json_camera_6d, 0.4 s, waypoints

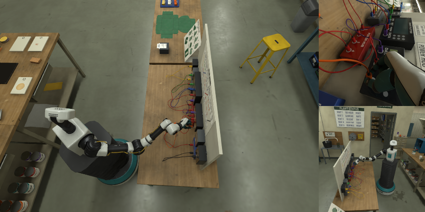R 260 168 1441, 79 39 47, 16 -87 46, 3, tips 19 34 124, 16 58 125, 6 45 63, -10 43 56, -22 42 50. Base. Camera 1562, -5 -47 -88
{"arm": {"position": [0.260, 0.168, 1.441], "rotation": [-0.593, 0.285, 0.753, 0.162, -0.874, 0.458], "gripper": 0.003, "thumb": [0.019, 0.034, 0.124], "index": [0.016, 0.058, 0.125], "middle": [0.006, 0.045, 0.063], "ring": [-0.010, 0.043, 0.056], "little": [-0.022, 0.042, 0.050]}, "base": [0.000, 0.000, 0.000]}

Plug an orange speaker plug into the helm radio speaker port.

{"arm": {"position": [0.260, 0.168, 1.441], "rotation": [-0.596, 0.281, 0.752, 0.159, -0.877, 0.454], "gripper": 0.000, "thumb": [0.018, 0.069, 0.107], "index": [0.023, 0.025, 0.106], "middle": [0.006, 0.045, 0.063], "ring": [-0.009, 0.041, 0.057], "little": [-0.021, 0.041, 0.051]}, "base": [0.000, 0.000, -0.001]}
